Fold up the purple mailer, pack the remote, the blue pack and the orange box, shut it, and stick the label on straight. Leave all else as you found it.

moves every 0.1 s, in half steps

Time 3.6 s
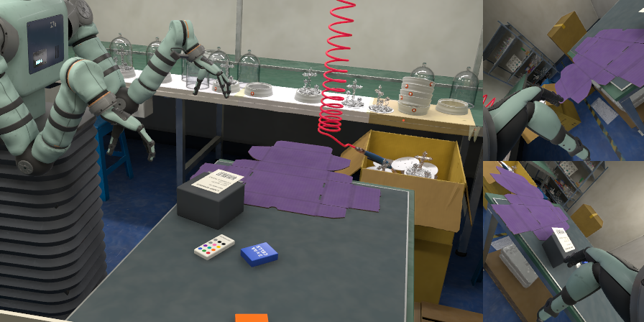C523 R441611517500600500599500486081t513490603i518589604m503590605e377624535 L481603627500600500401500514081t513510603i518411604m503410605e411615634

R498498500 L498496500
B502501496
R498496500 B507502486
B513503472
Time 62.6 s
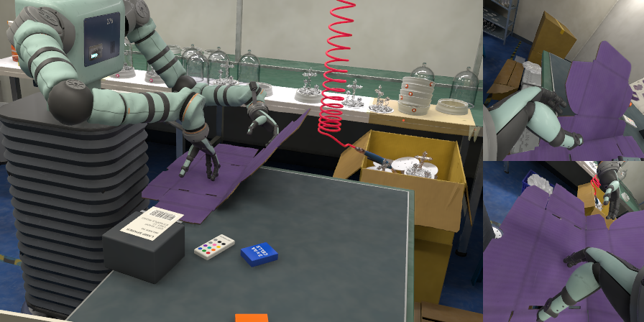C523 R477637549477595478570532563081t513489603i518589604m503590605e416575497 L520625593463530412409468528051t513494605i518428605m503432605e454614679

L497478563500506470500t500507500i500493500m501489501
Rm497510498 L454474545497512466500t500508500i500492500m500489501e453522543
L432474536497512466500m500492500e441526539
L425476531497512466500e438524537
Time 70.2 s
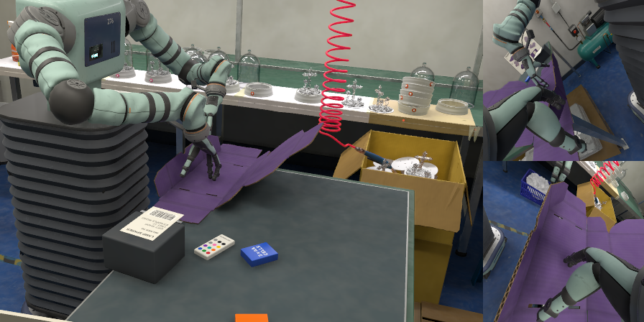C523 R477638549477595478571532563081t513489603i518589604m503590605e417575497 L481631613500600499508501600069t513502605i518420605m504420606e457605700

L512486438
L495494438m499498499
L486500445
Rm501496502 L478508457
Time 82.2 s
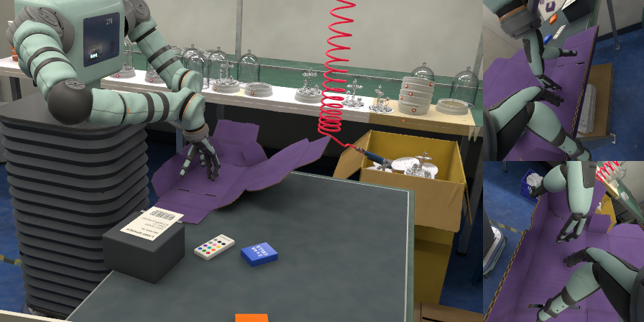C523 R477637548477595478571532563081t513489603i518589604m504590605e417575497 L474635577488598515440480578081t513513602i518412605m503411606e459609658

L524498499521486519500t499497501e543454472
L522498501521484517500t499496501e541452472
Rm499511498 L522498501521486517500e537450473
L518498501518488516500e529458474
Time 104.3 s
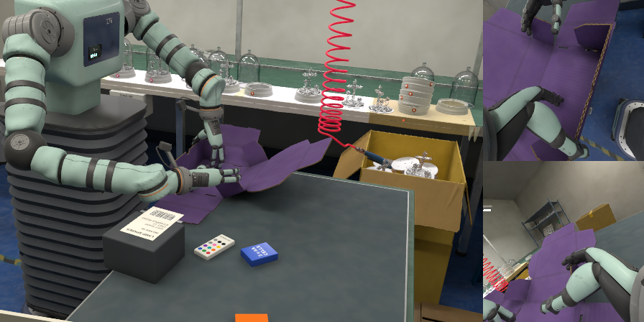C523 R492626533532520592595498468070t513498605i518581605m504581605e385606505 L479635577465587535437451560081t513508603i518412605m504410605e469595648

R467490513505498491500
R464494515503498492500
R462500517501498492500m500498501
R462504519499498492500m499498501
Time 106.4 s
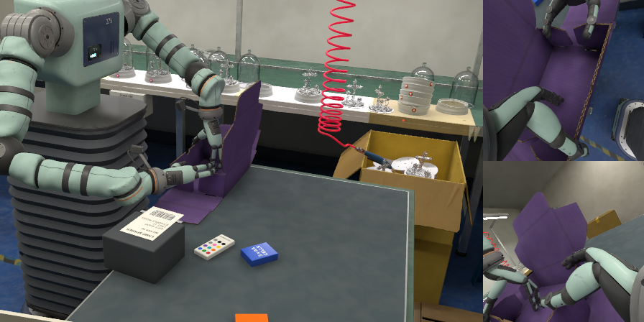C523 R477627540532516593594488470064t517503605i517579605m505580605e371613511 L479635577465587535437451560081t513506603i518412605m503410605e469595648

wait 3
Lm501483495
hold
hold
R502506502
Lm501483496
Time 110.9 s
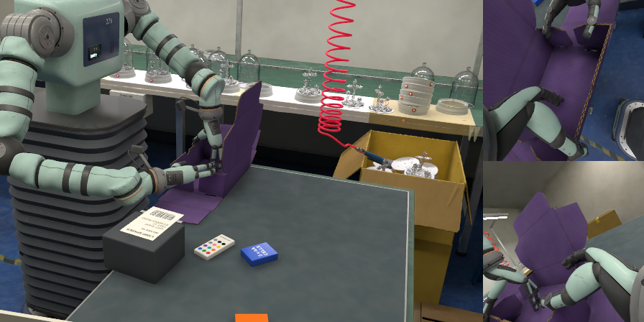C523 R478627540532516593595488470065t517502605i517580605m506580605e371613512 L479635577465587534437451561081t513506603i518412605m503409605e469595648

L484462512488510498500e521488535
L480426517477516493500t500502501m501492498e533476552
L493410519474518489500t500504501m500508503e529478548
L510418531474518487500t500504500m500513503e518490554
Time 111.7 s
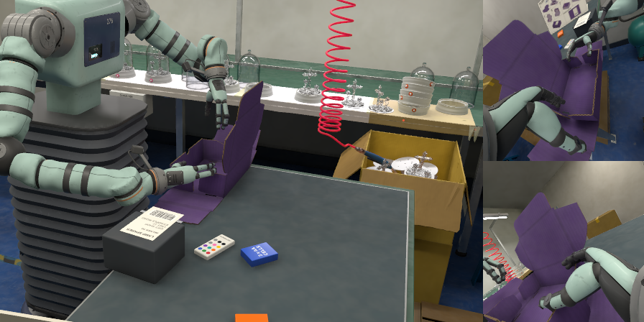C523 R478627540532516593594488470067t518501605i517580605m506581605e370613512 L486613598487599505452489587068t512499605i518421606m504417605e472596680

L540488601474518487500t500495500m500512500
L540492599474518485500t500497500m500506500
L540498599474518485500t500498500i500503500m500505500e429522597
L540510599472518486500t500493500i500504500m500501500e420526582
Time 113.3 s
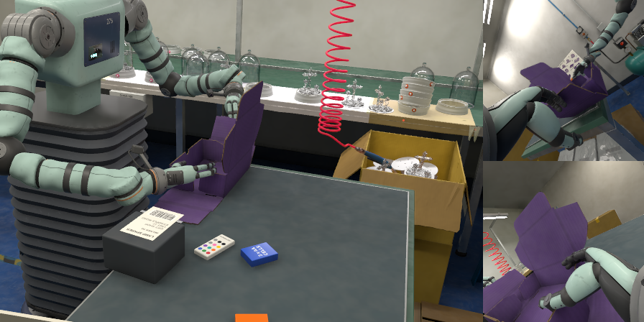C523 R478627540532516593594488470067t518501605i517580605m506581605e371613512 L497624615504587452492548587053t512494604i518428605m504428605e439616700

L488466459506514501500e540488480
L489468453506516501500
L486472441508520499500
L481478434506518499500
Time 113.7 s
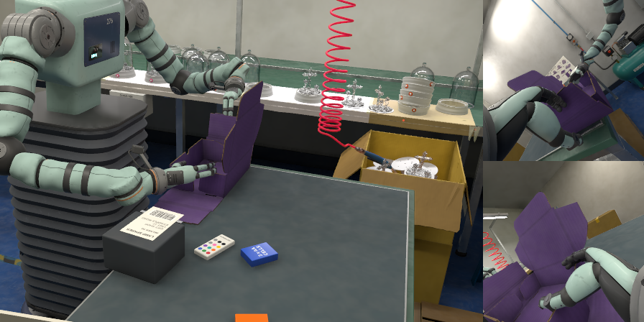C523 R478627540532516593594488470067t518501605i517580605m506581605e371613512 L494618604498590457504543590053t512494604i518428605m504428605e450613694

L479486434502510500500
L480496440502504500500m499500501
L489506453502500500500
L497512462502500500500i500499500e501508464
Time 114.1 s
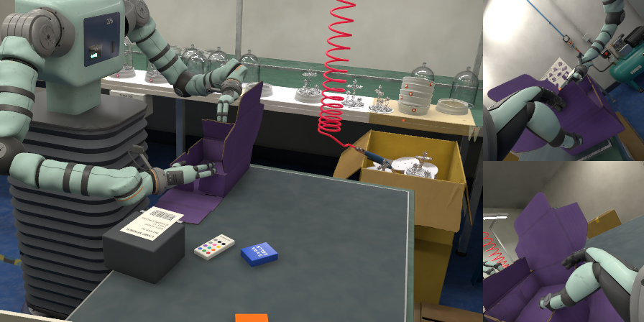C523 R478627540532516593594488470067t518501605i517580605m506581605e371613512 L491619592497591458507542591053t512494605i518429605m503428606e454612685

L500516468504500499500m500500499
L498518470i500497500m501500499
L496524474504498499500
L493528479
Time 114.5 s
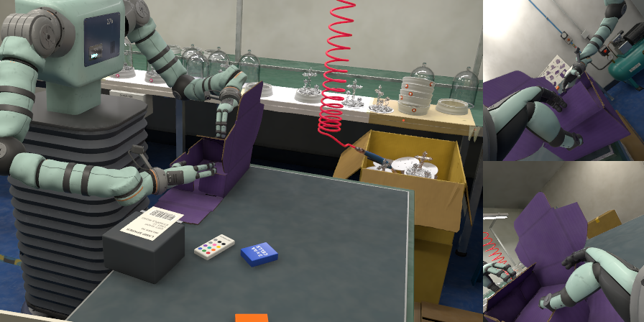C523 R478627540532516593594488470067t518501605i517580605m506581605e371613511 L491624586497592461507540592053t512494605i518429605m504428605e454614679

L494532485504500499500i500497500
L496530488508504499500i500499500
L501522490520510497500t501492500i500506500m500502500
L501520492530512496500t501482498i500513499m500506500
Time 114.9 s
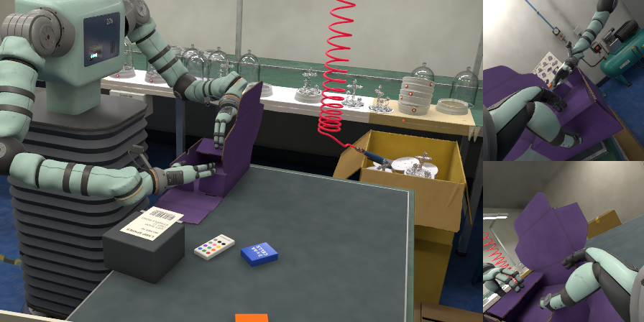C523 R478627540532516593594488470067t518501605i517580605m506581605e371613511 L490630583497595470512530595048t513490605i518430605m504428604e456613676

L501522496534506495500t501482498i500513499
L502524500530502496500t500490498m500506500
L502528502518500498500t500494499m500505500
L505530503510504499500t501493499i500506499m500506500
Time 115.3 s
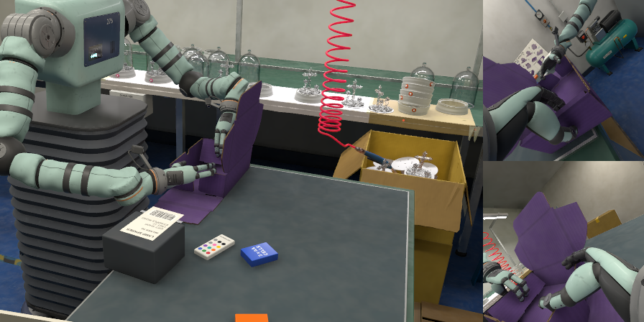C523 R478627540532516593594488470067t518501605i517580605m506580605e371613511 L491636584498599488514512598030t513480603i518439604m504436604e461609673

L508522503514512498500t501492499i500506500m500505500
L510510501514516498500t501491499i499507500m500505500e517484475
L506504501508510499500t500491498i499507499m500505499
L502500502t500490498i499508498m500505499
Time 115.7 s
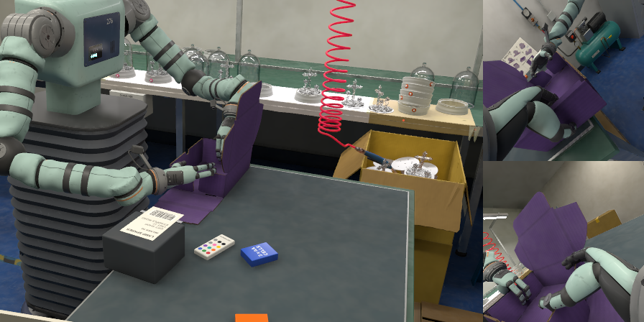C523 R478627540532516593594488470067t518501605i517580605m506580605e371613511 L493638585499600496523504597019t514475603i517445604m504442604e464606669

Lt499488497i500508498m500505499
L500498502498500500500t499488497i500508498
L501498504490500501500t500487496i500509498m500504500
L503498504484500504500t500486495i500510497m500505499
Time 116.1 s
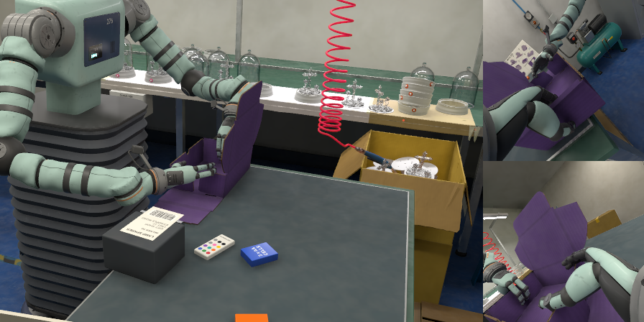C523 R478627540532516593594488470067t518501605i517580605m506580605e371613511 L493638585498600492523509597014t514472603i518447604m504445604e463607670

L501498504482500504500t500485495i500511497m500506499
L501500504480500505500t500484495i499511496m500506498
L501498506480500505500t500484494i499511496m500506498
L501498504482500504500t500484494i499511496m500506498
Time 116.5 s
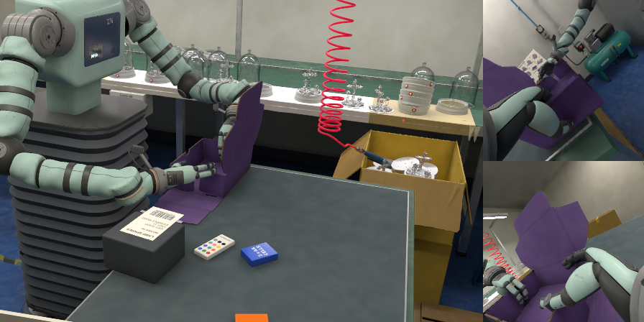C523 R478627540532516593594488470067t518501605i517580605m506581605e370613511 L493638586494597478523523595005t513467602i517451603m504449603e460610673

L500498502482500504500t501485494i500511496m500506498
L500498502484498502500t501484494i500512496
Lt501482493i500514495m500507497
L498498500502500500500t501481492i499515494m501509497
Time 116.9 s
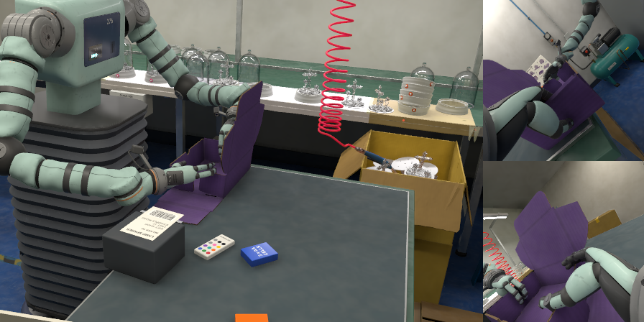C523 R478627540532516593594488470067t518501605i517580605m506581605e370613511 L493638586493595470522530593005t513467602i518451604m503449604e457612674

L498502498516502498500t502480491i499515493m501509496
L497506496525500494500t502479490i500516493
L499510496529500492500t503478489i501517492m500509495
L499512496525500494500
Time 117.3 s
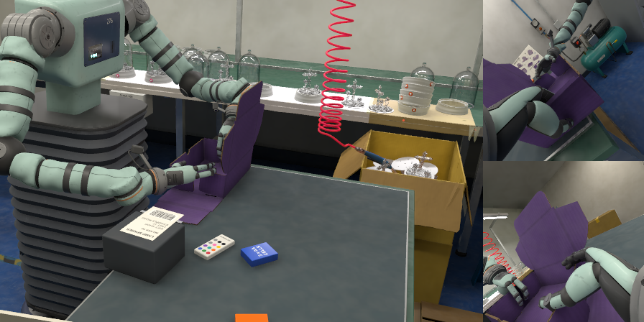C523 R478627540532516593594488470067t518501605i517580605m506581605e371613512 L494639586497599488523512597004t514467602i522452604m504450603e461608672

L498512498516500498500t502476488m500510496
hold
Lt502474486i495516492
Lt503473485
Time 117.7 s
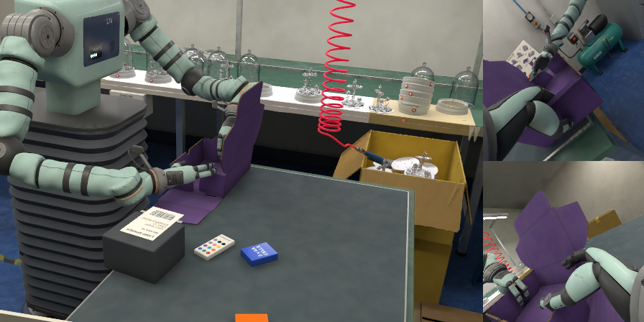C523 R478627540532516593595488470067t518501605i517580605m506581605e371613512 L493639586498600492523508597004t513467602i517452604m504450603e463607671

L498512502502500500500t503472485i497518491m500510496
hold
hold
Lt503482492i501512495m500507497
Lt500497499i499502499m500501499
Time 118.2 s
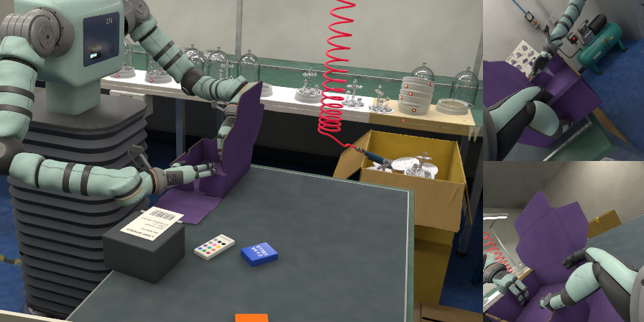C523 R478627540532516593595488470067t518501605i517580605m506581605e371613512 L493639586498600492523508597004t512468602i517452604m504450603e463607671

Lt500501500i499499500m500499500
Lt499501500i499499500m500499500
Lt500502500i499498500m500498500
Lt500502500i499498500m500498500
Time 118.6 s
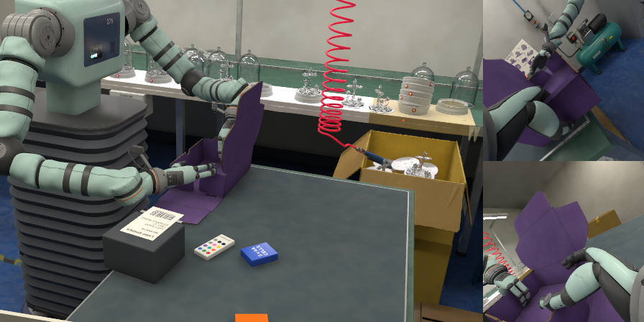C523 R478627540532516593594488470067t518501605i517580605m506581605e371613511 L493640586498600493523507597009t512470603i515449604m504448603e463607671

Lt500510501i499491501m500492501
Lt501512501i501488500m500488501
Lt501510501i502491500m500493501
Li502497501
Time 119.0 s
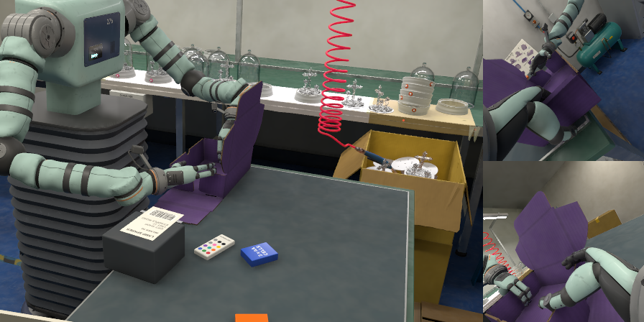C523 R478627540532516593594488470067t518501605i517580605m506581605e370613511 L493640586498600493523507597030t512481604i516438604m504438605e463607671

Li502500501
Lt500501501
hold
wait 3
L498482500
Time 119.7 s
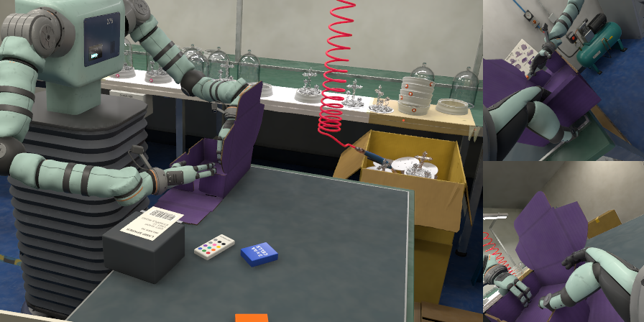C523 R478627540532516593594488470067t518501605i517580605m506581605e370613512 L493640586498600493523507597032t512483605i518439605m504438605e463607671

L496440499504496499500
L497414505508492497500
L503428522510490499500e529470516
L508456529508492499500e517482518
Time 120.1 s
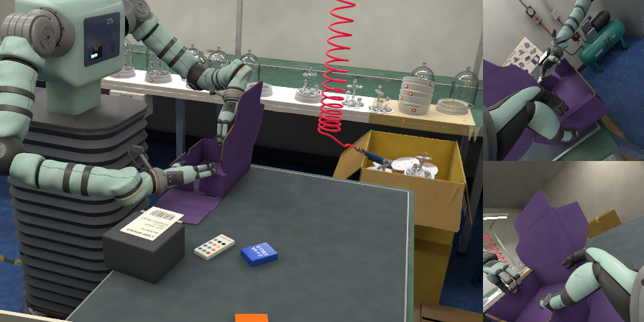C523 R478627540532516593594488470067t518501605i517580605m506581605e370613512 L493626588500600498518502598032t512482605i518439605m504438605e468602674

L507490519
L503516508
L501528504
L501532506m499503501
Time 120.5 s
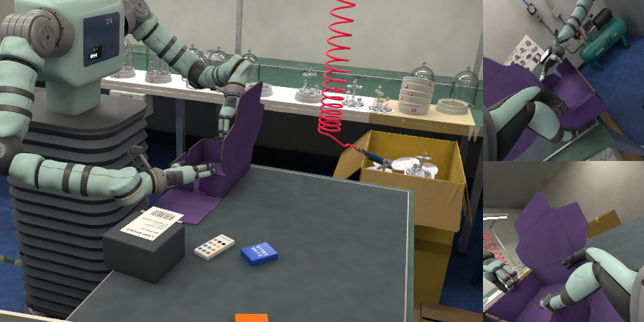C523 R477627540532516593594488470067t518501605i517580605m506581605e371613511 L494625590500600498516502599032t512482605i518438605m504437603e468602675

Lm500502503
L503512508m500502504
L503482506
L502462502m500501505
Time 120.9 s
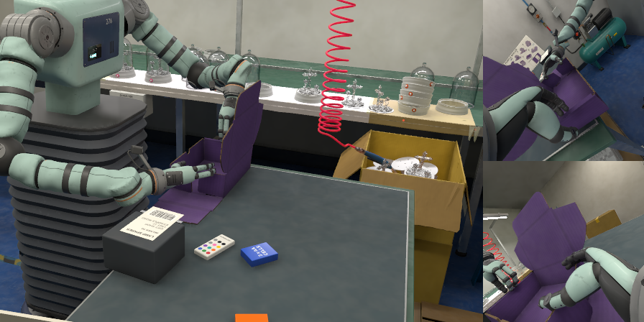C523 R478627540532516593595488470066t518501605i517580605m506580605e371613511 L494624590501600498516502599032t512483605i518439605m503438605e469601676

L502466500m500501502
L498482500m500499500
Lm500499498
hold
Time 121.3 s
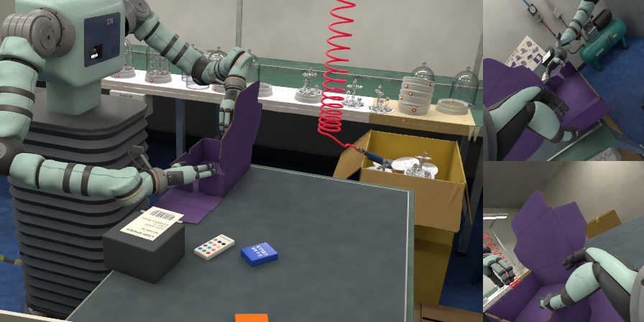C523 R478627540532516593594488470066t518501605i517580605m506579605e370613511 L494620590500600499516501599031t512483605i518439605m503439606e471598676

hold
hold
R497484494 L492496475496500503500t500504500i500496500m500496500
R494466485 L485492450492502503500t500510500i500491500m500491500
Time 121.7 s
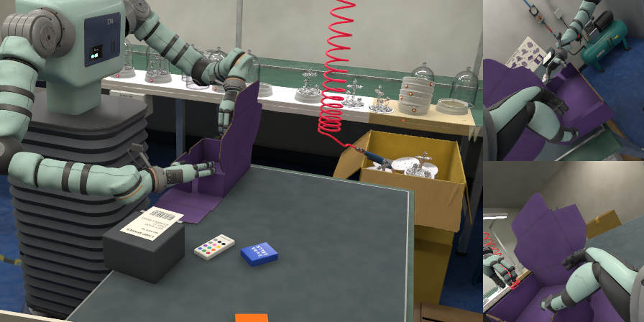C523 R477625539532516593595488470067t514500605i517580605m504580605e370612511 L493620586499600497517503599035t512484605i518437605m503436605e471598674

R488466469t498498500 L482490442490502501500t500515500i500486500m500486500e491508453
R482478458t499498500 L482492442490502501500t500517500i500483500m500483500
R480484454e491496495 L480492444490502501500t501518499i500482499m500482500
R478490455498500498500t500502500i500498500m500497500e490502503 L482492446490502501500t501514498i500487499m500486500
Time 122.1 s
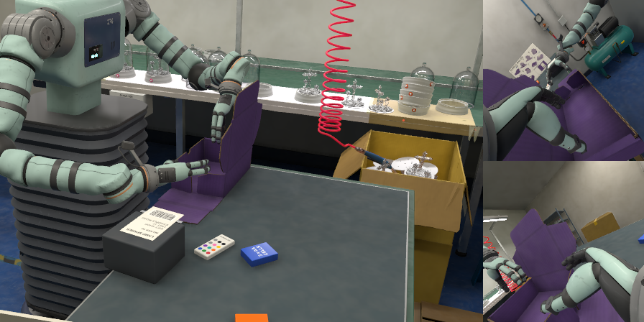C523 R474621529532516593595488470069t513498605i517580605m503580605e367609507 L489618573497600491518510598077t513505605i518415605m503416606e470599664

R471500464485500494500t500504500i500496500m500495500e484500502 L482494446490502501500
R462506471473498492500t500504500i500496500m500495500e476494499 L482496446488502502500i500498499
R458510474466498491500t500504500i500496500m500495500e469494498 L477506449488502502500e496498470
R456510476466498489500t500504500i500496500e470494500 L473512453490502501500e505488481
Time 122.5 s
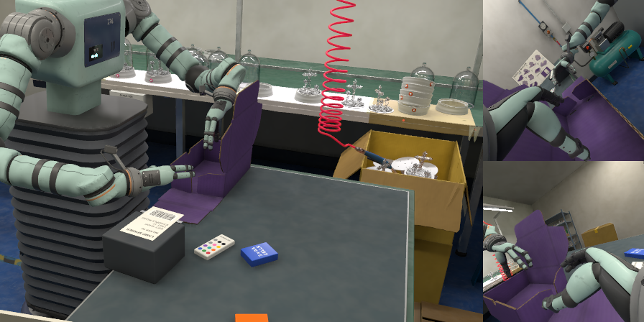C523 R466624521533533589594476474059t513503605i517575605m504574605e361608507 L485619560495598483520517596081t513510603i518414605m503411606e468599655

R457510478466498489500i500498500m500499500e470494502 L474518457490502501500e506488485
R459510477466496489500t500515500i500490500m500495500e470492502 L474524459490502501500e502490486
R458510476468496488500t500501500i500499500m500499500 L472524459490502501500e491500479
R458512474468498488500t500512499i500492500m500495500 L470522458488502502500
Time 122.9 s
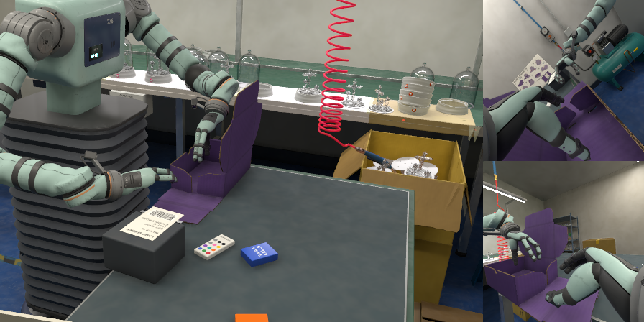C523 R456627515535551578591462484047t513511605i517570606m504571605e354606508 L479625549494597476521525595081t513510603i518414605m503411606e468598651

R456512474466498489500t500495500i500503500m500502500 L468520458488504502500
R456510476466498489500m500502500 L468518458490504501500
R458508476466498489500 L466516458490502501500
R460510475466498489500 L466518462490502501500
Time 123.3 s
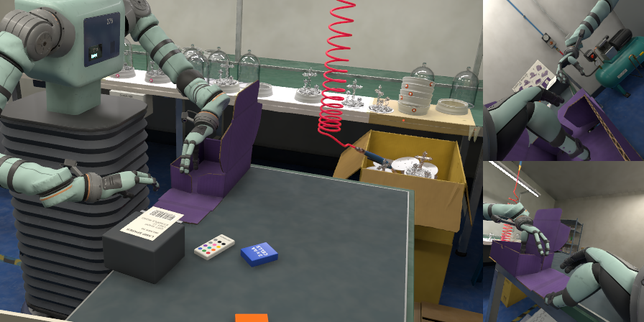C523 R447631508540567563587451497052t513508605i517571606m504572605e346606511 L472629539492595469523532592081t513510603i518414605m503411606e463600644

R460516477466498489500 L477532477490502501500
R463524479466498491500 L491544493490502503500
R471532482466498491500 L512528512
R480538487468498488500 L530508526
